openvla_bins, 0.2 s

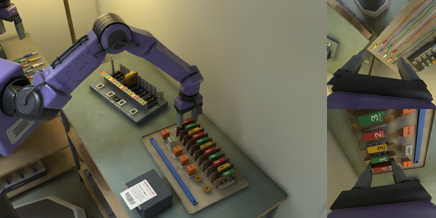R 90 44 1302, 0 72 69, -88 33 -35, 55. L -630 -316 1412, 0 72 69, -92 -28 29, 94. Base. Camera 1018, 0 -72 -69

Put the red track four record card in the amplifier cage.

128 128 128 128 127 127 81 128 128 128 128 128 128 255 128 128 128
